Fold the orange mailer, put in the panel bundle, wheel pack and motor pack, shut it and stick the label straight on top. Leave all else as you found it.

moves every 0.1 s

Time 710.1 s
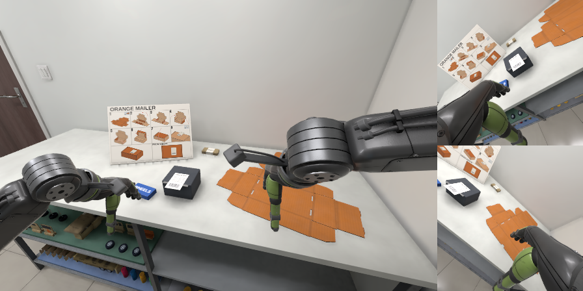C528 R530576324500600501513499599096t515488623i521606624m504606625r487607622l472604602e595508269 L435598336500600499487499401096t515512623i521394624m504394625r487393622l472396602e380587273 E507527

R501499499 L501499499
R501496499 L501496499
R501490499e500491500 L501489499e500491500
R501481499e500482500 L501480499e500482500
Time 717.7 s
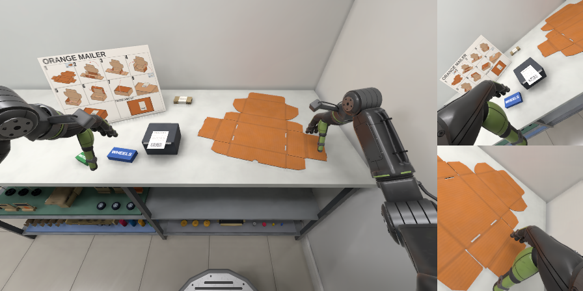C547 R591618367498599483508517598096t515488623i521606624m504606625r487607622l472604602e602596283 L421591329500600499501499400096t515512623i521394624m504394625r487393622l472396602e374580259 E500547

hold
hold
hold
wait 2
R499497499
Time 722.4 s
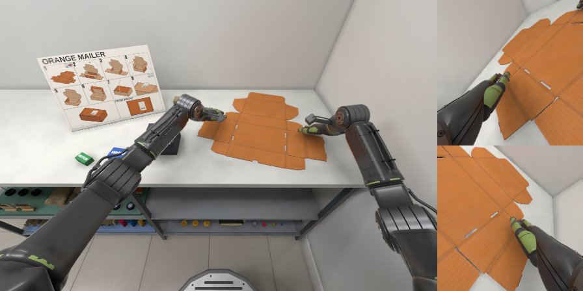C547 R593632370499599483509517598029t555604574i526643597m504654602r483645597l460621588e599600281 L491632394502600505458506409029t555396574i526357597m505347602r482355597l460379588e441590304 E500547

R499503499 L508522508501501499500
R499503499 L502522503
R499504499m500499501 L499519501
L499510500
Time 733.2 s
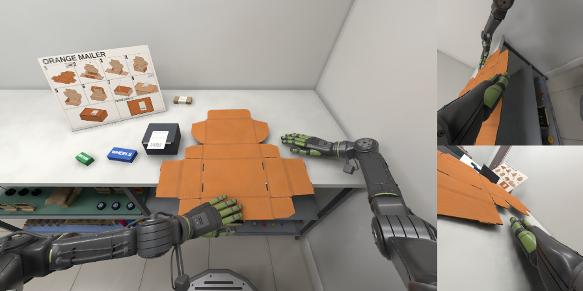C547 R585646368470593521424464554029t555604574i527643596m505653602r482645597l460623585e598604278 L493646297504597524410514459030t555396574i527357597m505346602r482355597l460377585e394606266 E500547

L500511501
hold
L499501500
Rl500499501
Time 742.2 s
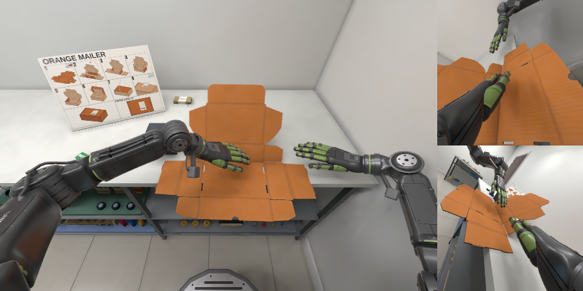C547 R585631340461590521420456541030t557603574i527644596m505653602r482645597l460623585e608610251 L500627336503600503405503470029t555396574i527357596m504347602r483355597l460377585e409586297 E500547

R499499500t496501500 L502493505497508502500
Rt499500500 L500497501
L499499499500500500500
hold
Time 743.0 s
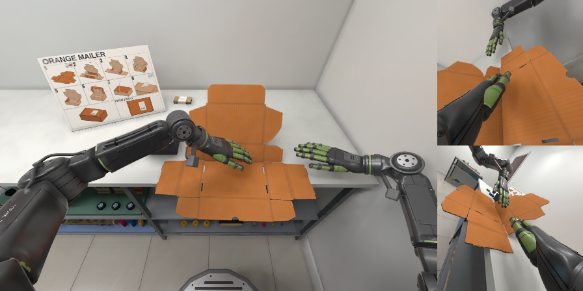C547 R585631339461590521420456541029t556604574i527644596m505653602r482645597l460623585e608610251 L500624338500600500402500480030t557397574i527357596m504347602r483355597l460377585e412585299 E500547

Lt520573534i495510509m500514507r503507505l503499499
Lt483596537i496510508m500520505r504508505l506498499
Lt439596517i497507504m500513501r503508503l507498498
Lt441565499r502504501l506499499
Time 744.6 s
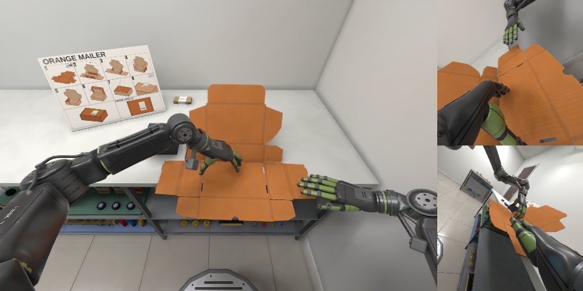C547 R580637307457589516417454531029t555604574i527644596m505653602r482645597l460623585e607612223 L501627337500600500402500483096t515520619i521395624m504394625r488395622l472395602e412586299 E500547

R491508449500495501500 L500503499500501500500t500492505
R492508449500494501500 L500503499t500496503
R491509451500494501500 L500503498500501499500t500496502
R488513457500494501500 L499503498500502499500t500497501i500501501m500501500
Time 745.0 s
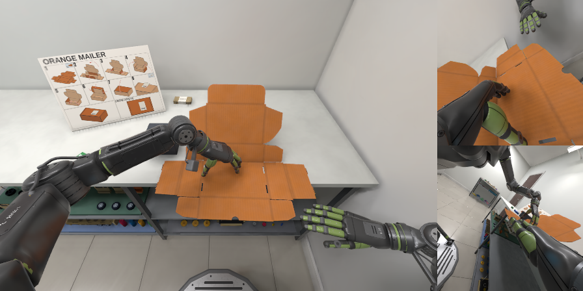C547 R577641285455588513415453524029t555604574i527644596m505653602r482645597l460623585e601611205 L501629337500600500401500484096t515513623i521397625m504396625r488396622l472397603e412587299 E500547

R484519466500494501500 L499504499t500497501i500499500m499500500l500501501
R478527480500493502500 L499506500
R473534494500493503500 L500509500
R470533504500494503500 L499509500
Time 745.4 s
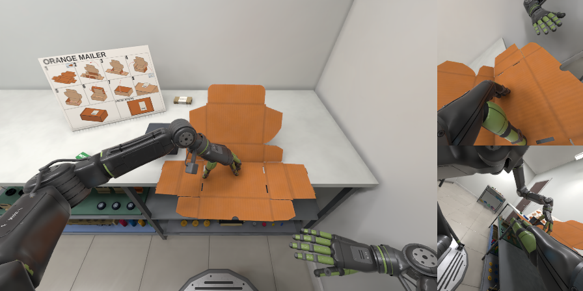C547 R568653276451587509415450515029t555604574i527644596m505653602r482645597l460623585e595613201 L501632337501600500401501485096t515510624i520399626m504397625r488396622l472398603e413588299 E500547

R469526512500496502500 L499510500500500501500m500499500
R469516521500497501500
R471505527 Li501497499m500498501
R474497527 L498509500i501496499
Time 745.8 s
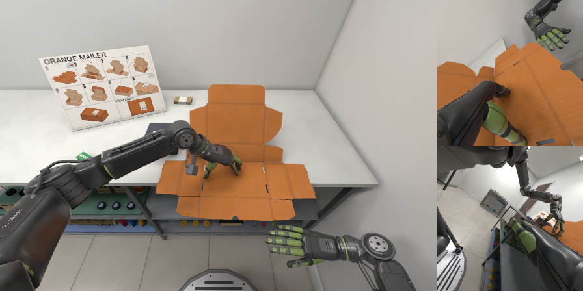C547 R554660284449586506415448511029t555604574i527644596m505653602r482645597l460623585e591620210 L501632338502600501401502485096t515511623i521399626m504398624r488396622l472398603e413589299 E500547

R478490522
R487479510500501499500 L498509499i500496499m500497502
R495468501500502498500 Lt499498501i500499500
R498464503500503496500r500501500
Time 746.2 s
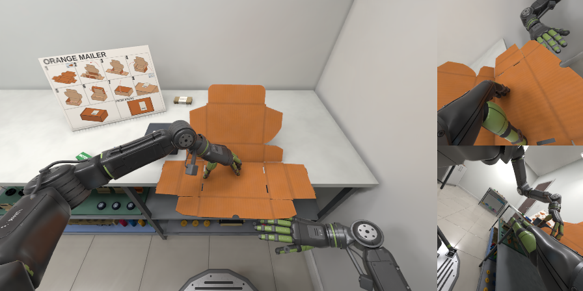C547 R548654289450586507414450512029t555604574i527644596m505653602r482644598l460623585e591621212 L501632337502600501401502485096t516511623i521396625m505398625r488396622l472398603e413589298 E500547

R498465511500503495500 Li500501500m499496501
R497468520499504495500
R496473527499506493500l499501498 Lt499497501m500495501
R495481533498508491500l498502498
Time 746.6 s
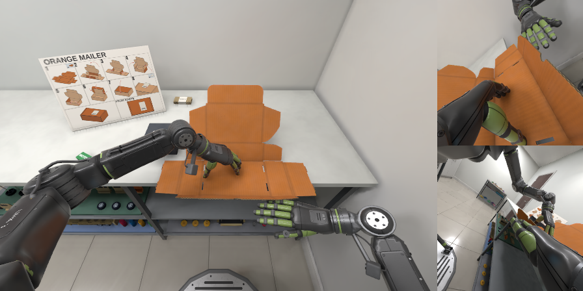C547 R548641294458590508412457518029t555604574i527644596m505653602r482645597l462620588e595620218 L501632338502600502401502485096t515510624i521397625m503397625r488396622l472398603e412589299 E500547

R495490535497509490500l497503496 Lm502496500
R496503532497509489500e500505529
R498510524497509489500l495503496
R499501506497506491500l495503495 Lm503497501
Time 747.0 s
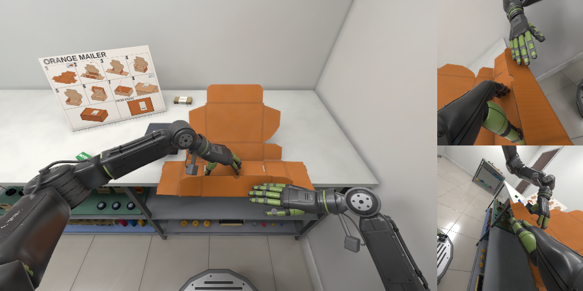C547 R547639307475596510409473532029t555604574i527644596m505653602r482645597l464622587e596621229 L501632338502600501401502484096t515508624i521397625m502396625r488396622l472398603e412589299 E500547

R501489490497503494500l494502496 Lt498500500m503497501
R502486483497502495500l494502496 Lt498501500
R502488480497502495500l494502496
R503493477497501495500 Lm503498500
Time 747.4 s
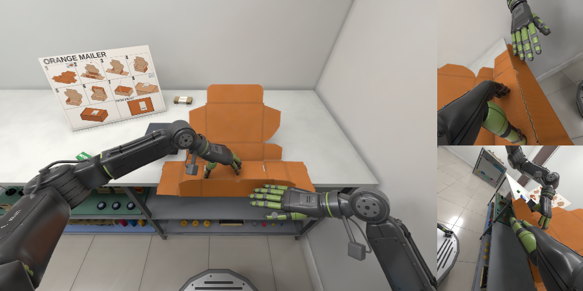C547 R547634301483598508408482535029t555604574i527644596m505653602r482645597l459623585e599619226 L501632338502600501401502484096t516509624i521397625m503395625r488396622l472398603e413589298 E500547

R504498476497499495500l497502495e504494482 Lt498501499
R506505477498498496500l499502496
R507509478498498496500l499502496 Lt498501500m503499501
R509508476498499497500l502502497
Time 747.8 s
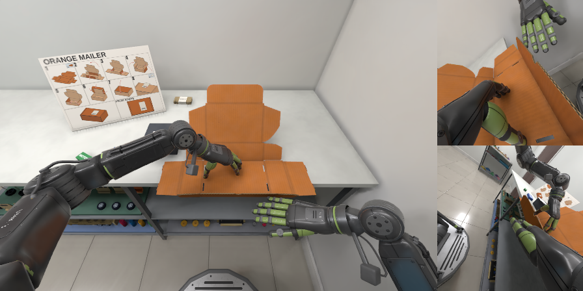C547 R549635291489599505407488534029t555604574i527644596m505653602r482645597l457623585e601616217 L501632338502600501401502484096t515510623i521397625m504395625r488396622l472398603e413589298 E500547

R509505478499499498500l503502498 Lm502500501
R506503486 Lm502500501
Lt498501499
Lt498501499m502501501
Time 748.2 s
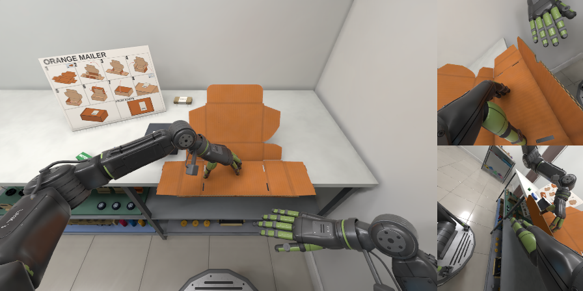C547 R553637284491600504406490533029t555604574i527644596m505653602r482645597l460624584e601613209 L501632338502600501401502484096t515510624i521397625m504395625r488396622l472398603e412589299 E500547

hold
hold
hold
R499500501 Lt498499499m502501501
R499501502 Lt498497500m502502501
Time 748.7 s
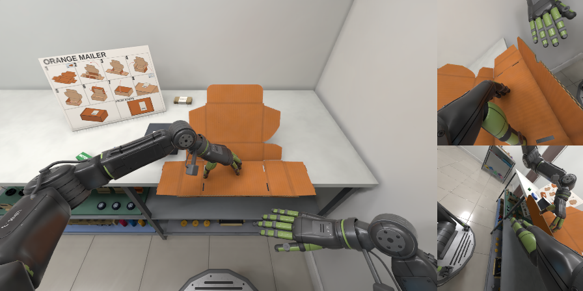C547 R552637284491600504406491533029t555604574i527644596m505653602r482645597l460624584e601613209 L501632338502600501401502484096t515511623i521397625m504395625r488396622l472398603e412589298 E500547

Lt498495501
Lt499498501i500502501m501503501
Lt500489503i500508502m500506501
Lt500478503i499513503m500509501
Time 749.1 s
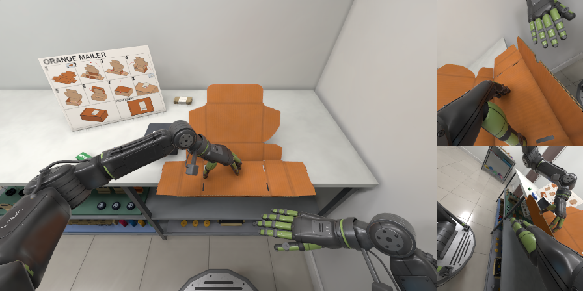C547 R552638284491600504406491533029t555604574i527644596m505653602r482645597l460624584e601613209 L501632338502600501401502484096t515511623i521398625m504395625r488396622l472398603e413589298 E500547

Rt506497501i500499501 Lt501473503i499514503m500510502
Rt525476510i498495504m499497502r500499501 Lt501469504m501510501
Rt528443527i496492507m499489506r502496503l502500500
Rt504413537i495490507m499484505r504490506l505500501 Lt501476502
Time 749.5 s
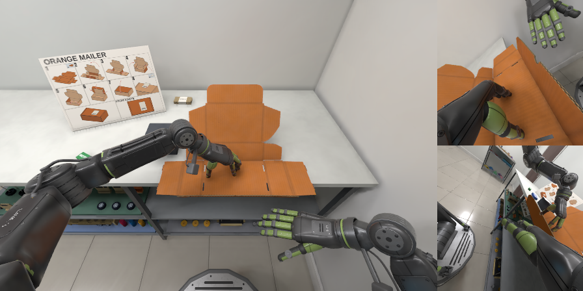C547 R552638284491600504406490533049t579579587i525639601m504648606r483643599l461624584e601613210 L501632338500600501401500485078t514498626i520408628m504402625r488396622l472398603e413588299 E500547

Rt460401529i496491506m500486502r504490505l507501499
Rt434416505r503494501l507502498
Rt447451492m500494499r501497500l504501499
Rt474478489m500496500r501497501
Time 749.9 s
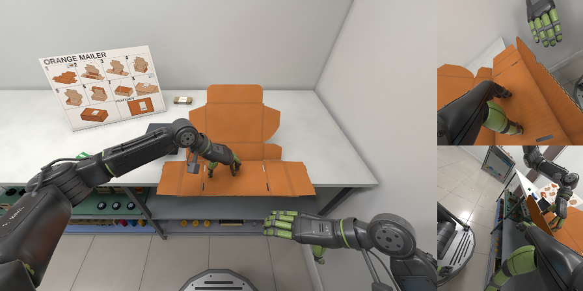C547 R552638284491600504406490533096t523471613i521630607m504633608r487633603l468625583e601613210 L501631338499600500401499485071t515492627i520409628m504404626r488396622l472398603e413588300 E500547

Rt492493493r500498501
Rt497498497i500499501m500498501r500497502l501499502 Lt501491500i500501500m500499500
R514498502498504500500t499507507i500488510m500488510r500487510l503490511 Lt500502500i501496499m500496500
R535496503495511499500t500511509e505493491 Lt500507499i501494498m500495500
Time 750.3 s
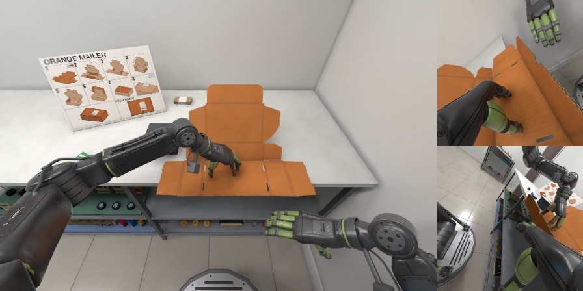C547 R553638284491600504406490534096t515465607i521629608m504629609r487629606l470624585e602612209 L501631338499600500401499485068t515490627i520409628m504404626r488396622l472398603e414588300 E500547

R548495503493515498500t500511508i500487509m500488509r500488509l502490510e506491490 Lt500510499i501493499m500496500
R550495504493515498500t500508505i500487509m500488508r500488508l500489509e507490493 Lt500511499i500493499m500497500
R543494508492515499500t500505503i500488507m500488507r500488507l500489508 Lt501512498i500495499
R533493513492515501500t500504502i500487506m500488505r500488504l500490506 Lt501510498
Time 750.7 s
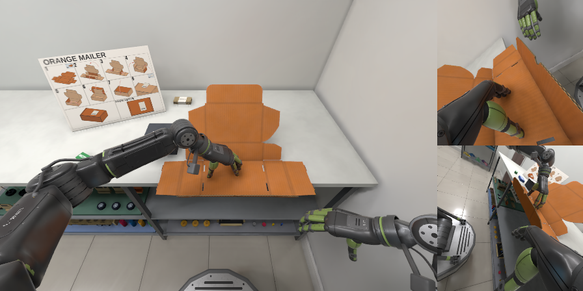C547 R573636285493600496416496554096t515478617i521611621m504612622r487612619l472609599e604608207 L502632338500600501401500485083t514498627i521400626m504400625r488396622l472398603e413588299 E500547

R522491519492515503500t500504502i500487503m500488502r500488502l501490506 Lt501508498i500498499m500497500
R512489524492514505500t500507503m500489500r500487500l500494503 Lt501508498i500497499
R505489527492514505500t500508504i500488500m500488500r500488500l500497502 Lt501507498
R501489529492514506500t500511504i500489500m500488500r500488500l500499501
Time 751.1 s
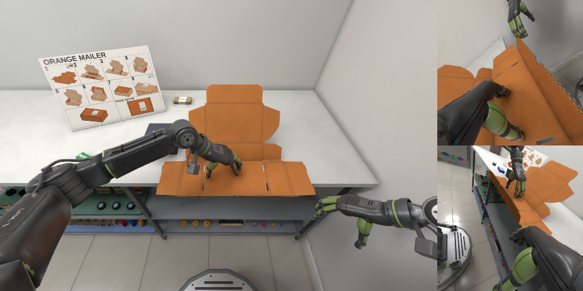C547 R582631293484598486430499572096t515485621i521596626m504597625r488595621l472598606e610607216 L502632338500600501401500485087t514502625i521401626m504400625r488396622l472398603e413588299 E500547

R498489529493514507500t500510503i500490500m500489500r500495500l500499501
R495490528493514507500t500509501i501497500m500495500r500495500l500491503 Li500497499
R489492527494514507500t500512500i501498500m500497500l500490503 Lm499498501
R481495526495514508500t500511500i500499500l500494502
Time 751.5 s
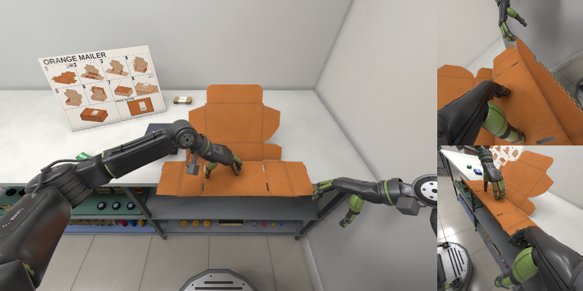C547 R579627307469593480449502586071t515499625i521585626m504585625r488585622l473587610e612608227 L501632337501600501401501485091t515505625i521400626m505399625r488396622l472398603e413588299 E500547

R473497525496514509500i500501500m500499500l500499499
R467499523498514510500t500509501i500493500m500496500
R464503520499513509500t500504500i500499500m500499500e480520510
R465507515499510506500t500512499i500495499m500497499e479519508
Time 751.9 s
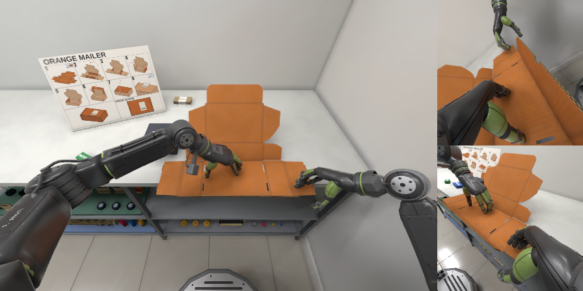C547 R567626316454587483466500594057t515509625i521581626m504582625r488585622l473583611e606614233 L502632337501600501401501486091t515506624i521400626m504399625r488396622l472398603e413589299 E500547

R467505512500508502500t500500499i500503500m500502500
R470500512500508499500t500497500
R477495516501510497500i500503500
R487492523501512494500
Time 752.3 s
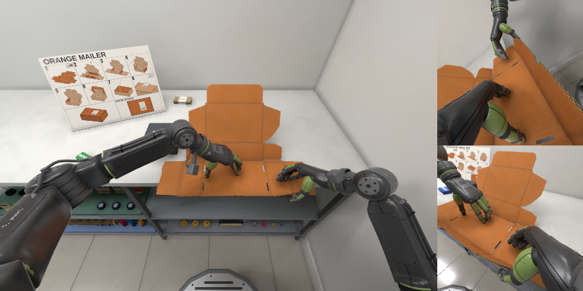C547 R553627323450586491481500598059t515510624i521584626m504584625r488585622l473583611e600619238 L502632337501600501401501486091t515506624i521400626m504399625r488396622l472398603e413588299 E500547

R491492525500514493500
R487493522500515493500
R481494515500515493500
R477495510500515494500
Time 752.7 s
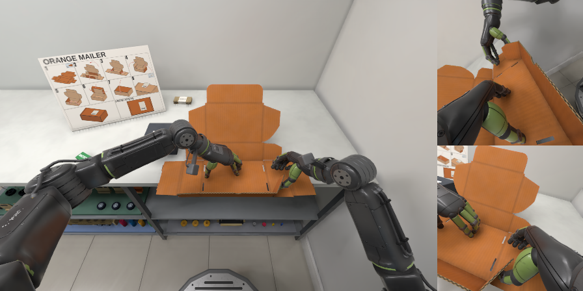C547 R548624332458591501503500600061t514508624i521584625m504584625r488585622l474583611e595621249 L502632337501600501401501486092t515506624i521400626m504399625r488396622l472398603e413588299 E500547

R474497503500513496500t502502500
R472500496500508497500t503502500
R474504489
R479506485500501500500
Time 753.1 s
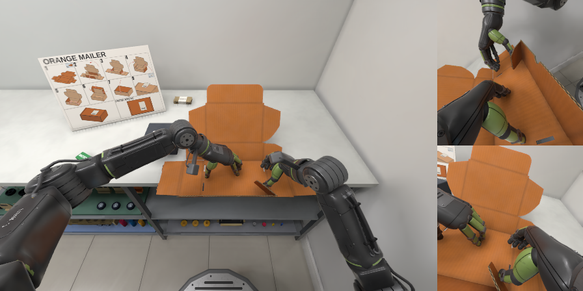C547 R537624331463593507516499599058t515511624i521584625m504584625r488585622l474583611e586625253 L502632337501600501401501486092t515506624i521400626m505399625r488396622l472398603e413588299 E500547

R492504494500500500500t502500500
R510498512500498500500
R523495526500496500500t501499500
R530496530500495500500t500499500
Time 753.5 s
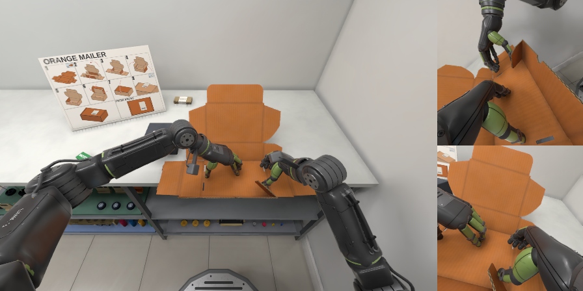C547 R540624335463593506514499599058t517511624i521584625m504584625r488585622l474583611e588623255 L502632337501600501401501486091t515506624i521400626m504399625r488396622l472398603e413588299 E500547

R536500528500494500500t499499500
R542504523500494500500
R545508519500494500500e519489498
R544510515500494500500
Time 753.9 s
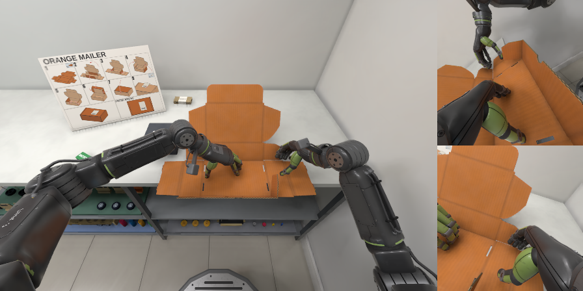C547 R558626345462593502504500600059t516510624i521584625m504584625r488585622l473583611e597618257 L502632337501600501401501486092t515506624i521400626m505399625r488396622l472398603e413588299 E500547

R529507520501495500500
R508503529
R485500522
R469497502500502499500
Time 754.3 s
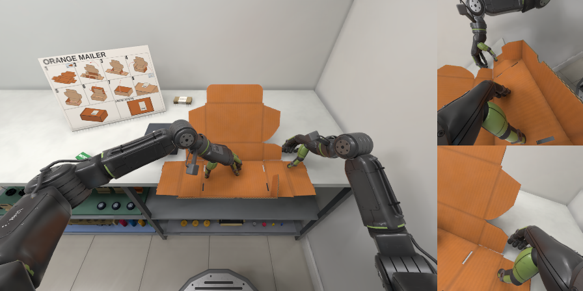C547 R563628355462592500499500600059t516510624i521584625m504584625r488585622l473583611e597615263 L502632337501600501401501486092t515506624i521400626m505399625r488396622l472398603e413588298 E500547

R467492482500505499500
R474488468500508500500
R472488468500510500500
R464490477499511500500
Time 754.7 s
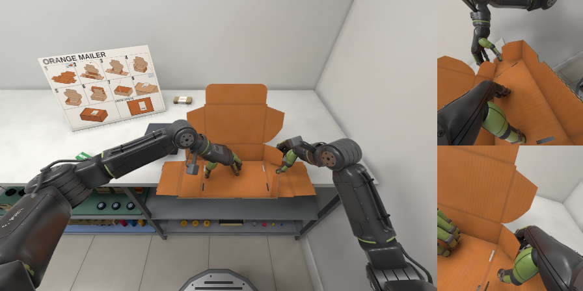C547 R550624345463593505511499599059t516510624i521585625m504584625r488585622l473583611e592620259 L502632337501600501401501486092t515506624i521400626m505399625r488396622l472398603e413588299 E500547

R459494490499510500500
R460501501500509500500t499497500
R466506508i501498500
R474510513499498500500
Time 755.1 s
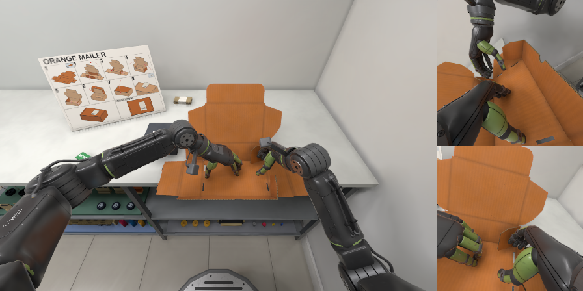C547 R536623343463593510524499597059t515510624i521584625m504584625r488585622l473583611e581624262 L502632337501600501401501486092t515506624i521400626m505399625r488396622l472398603e413588299 E500547

R487504505499495498500
R501492489499496495500
R509485481499497494500
R509483481499496494500
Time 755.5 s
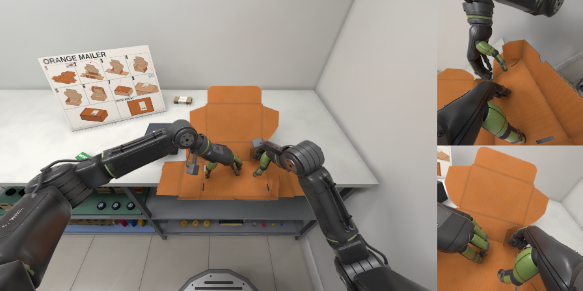C547 R533622341468595506518500598059t515510624i521583625m504584625r488585622l473583611e581623265 L502632337501600501401501486092t515506624i521400626m505399625r488396622l472398603e413588299 E500547

R506484487498492493500i500501500
R500484495497489494500
R496485501497486495500
R495486504497484495500
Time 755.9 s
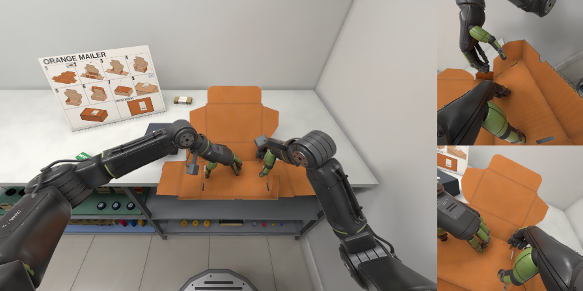C547 R534615337477597499503502600059t515510624i521584625m504584625r488585622l473583611e584618271 L502632337501600501401501486092t515506624i521400626m505399625r488396622l472398603e413588299 E500547

R495486505498484495500
R495486505498485495500
R498486503499485496500
R502486500501485497500
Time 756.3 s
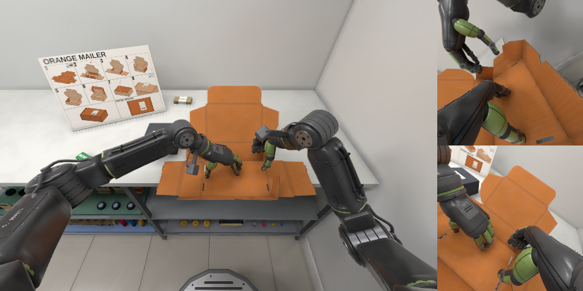C547 R533609339485599491479505598059t515510624i521584625m504584625r488585622l473583611e585612280 L502632337501600501401501486092t515506624i521400626m505399625r488396622l472398603e413588299 E500547

R510488496503485498500e522486501
R517489492506486500500e532488489
R522489489508486501500
R524490488508486502500
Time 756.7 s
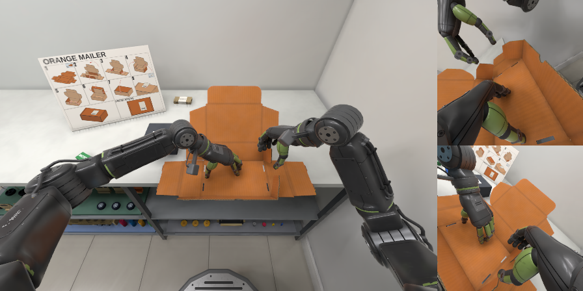C547 R540605336488599497458498591059t515510624i521584625m504584625r488585622l473583611e596608276 L502632337501600501401501486092t515506624i521400626m505399625r488396622l472398603e413588299 E500547

R518493491506490501500
R507496496503495500500
R500499499
hold
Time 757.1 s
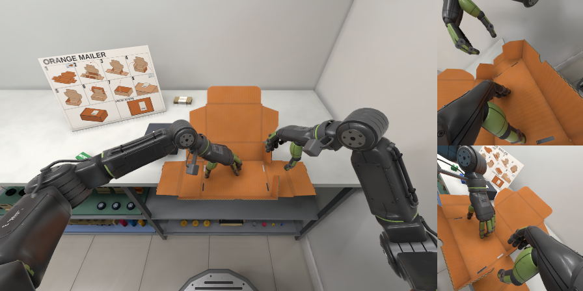C547 R545603334488599501449493586059t515510624i521584625m504584625r488585622l473583611e601607271 L502632337501600501401501486092t515506624i521400626m505399625r488396622l472398603e413588299 E500547

Rt500499500i500501500m500501500r500501500l500501499
R509500497502497502500t500487500i500513500m500513500r500513500l499513496
R523501492507492503500t500477498i500524498m500525499r500524499l498522491
R532502487510488504500t500472494i500532490m500533491r500528493l499529485
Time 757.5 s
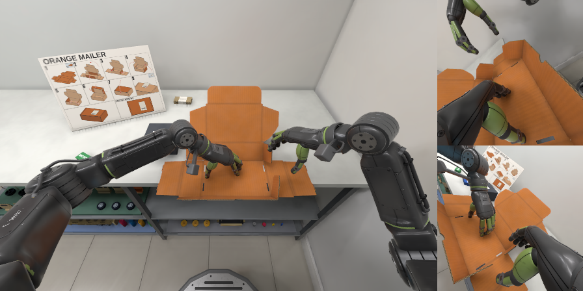C547 R548603333486599503446489584076t515502625i521593626m504593626r488593622l473590609e605608265 L502632337501600501401501486092t515506624i521400626m505399625r488396622l472398603e413588298 E500547

R534502486510487504500t500472488i500531483m500532483r500529485l497528480
R534502487510488504500t502476484l498519484e511504460
R533504487510488504500t500486488i500511491e504507463
R530508485509489504500t499494493m500503497r500506495l499505494e498509464
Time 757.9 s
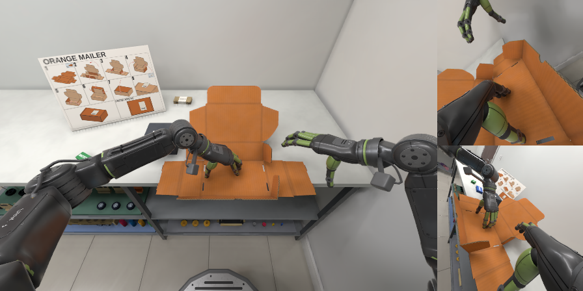C547 R564604327477596517431472567096t516465609i521629609m504629609r487627608l470622587e610609247 L502632337501600501401501486092t515506624i521400626m505399625r488396622l472398603e413588299 E500547

R526513481509490505500
R521521476508492506500
R516529472507495506500
R511534469506497507500
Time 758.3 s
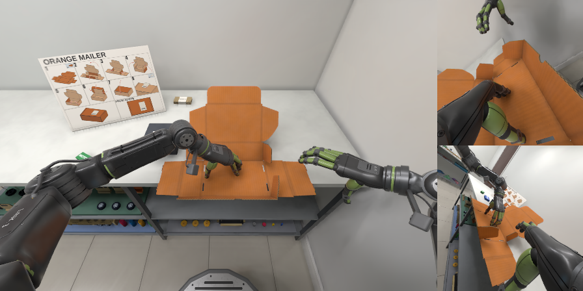C547 R574613317466590526427457554096t515464607i521630607m504630608r487631604l470624584e604616229 L502632337501600501401501486092t515506624i521400626m505399625r488396622l472398603e413589299 E500547

R509537467506498508500
R509538467506498508500
R509538467505497508500
R506538473505497507500
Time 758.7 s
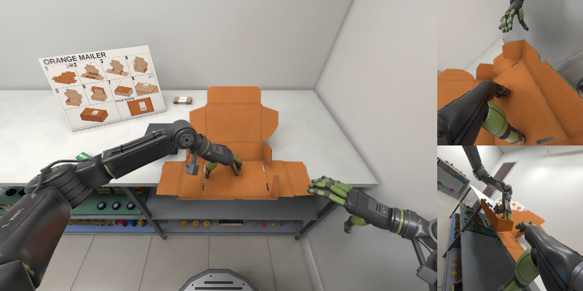C547 R578629302453582532432443547096t515464607i521630607m504630608r487631604l470624584e590621212 L502632338501600501401501486092t514506624i521400626m504399625r488396622l472398603e413589299 E500547

R502539482505499507500
R497540493505500507500
R492540503505500507500
R489540508505500507500
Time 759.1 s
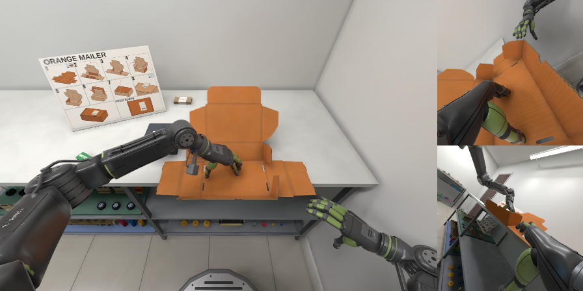C547 R577647298444573539439432541096t515464607i521630607m504630608r487631604l470624584e581624211 L502632338501600501401501486092t514506624i521400626m504399625r488396622l472398603e413589299 E500547

R488540508504500507500
R488532513503502505500
R489519520502504503500
R490508525502505502500
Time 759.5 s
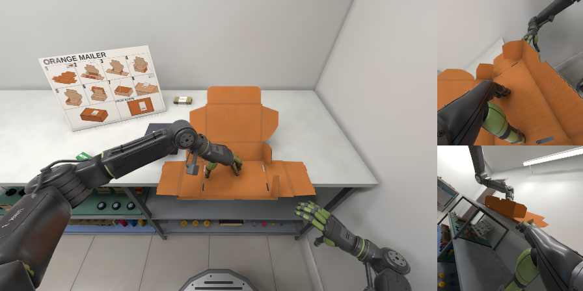C547 R573660302438566543446425538096t515464607i521630607m504630608r487631604l470624584e576628218 L502632338501600501401501486092t514506624i521400626m504399625r488396622l472398603e413589299 E500547

R490502528501506501500
R493491522e502501504
R498476510e511496494
R501471504500497500500e513496496
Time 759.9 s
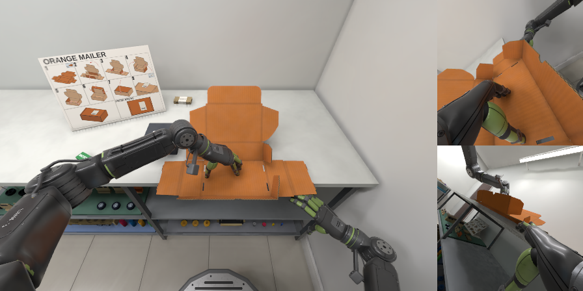C547 R570656312440564548450423540096t515464607i521630607m504630608r487631604l470624584e576629220 L502632337501600501401501486092t515506624i521400626m504399625r488396622l472398603e413588299 E500547

R499474504500493500500
R497477506500490500500
R495477507501488500500m499502499
R492477508500486500500
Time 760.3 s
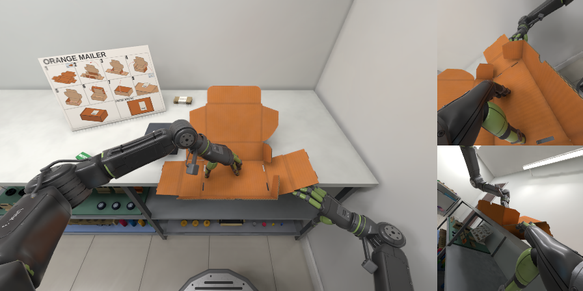C547 R568646314434564539444423532096t515464607i521630607m504629609r487631604l470624584e583627225 L502632337501600501401501486092t514506624i521400626m504399625r488396622l472398603e413588299 E500547

R489478508498485498500
R487478509498484495500
R485479511498484493500i500503498
R482481513497485490500i500503497
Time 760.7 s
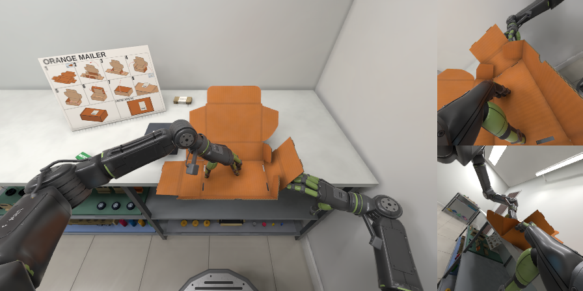C547 R563637317432570521433428520096t515464607i521627609m503631608r487631604l470624584e590625236 L502632337501600501401501486092t515506624i521400626m504399625r488396622l472398603e413588299 E500547

R481484513497487488500i500504496
R480487511497491487500
R479491508497495485500
R481496505498498485500i499503498
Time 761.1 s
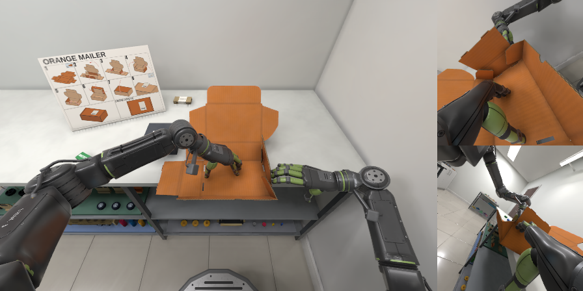C547 R556632321443581509420442512096t515464607i522629607m504631608r487631604l470624584e595621246 L501632337501600501401501486092t515506624i521400626m505399625r488396622l472398603e413588299 E500547

R483499503498500487500
R485501502498501490500
R487503501499501493500
R497499502499500495500m498501501
